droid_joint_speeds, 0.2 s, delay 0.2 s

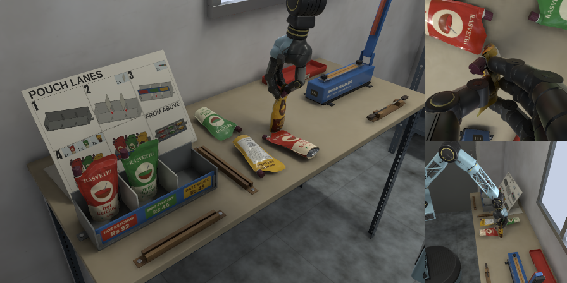R joints 30 38 3 106 4 29 -36, 671 -301 147, 14 1 -99, 99 8 14, 0, tips 0 -10 176, 30 -2 175, 0 14 180, -30 -2 175. Torso joints 580. Base. Camera 197 632 642, 52 -64 -56, -78 -63 0

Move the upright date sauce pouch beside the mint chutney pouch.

[-0.01, -0.11, 0.01, 0.01, 0.02, 0.09, 0.03, 1.00, 0.000, 0.000, 0.000, 0.000, 0.000, 0.000, 0.000, 0.000, 0.000, 0.000, 0.000, 0.000, 0.000, 0.000, 0.000, 0.00]
